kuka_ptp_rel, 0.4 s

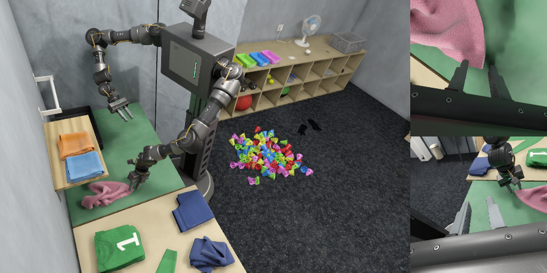R joints 67 58 -115 113 -5 20 45, 386 -158 1042, 0 91 -42, 100 0 0, 28. L joints 52 9 -103 57 -33 -34 29, 559 90 785, 38 -5 -93, -92 12 -38, 36. Torso joints 935. Base. Camera 1062 803 2058, -61 -39 -69, -64 75 15

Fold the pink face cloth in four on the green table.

R: PTP_REL {A1 0.00, A2 -0.06, A3 0.03, A4 -0.18, A5 -0.01, A6 0.15, A7 0.06}
L: PTP_REL {A1 0.07, A2 -1.89, A3 0.69, A4 -5.16, A5 -1.10, A6 3.81, A7 -1.51}
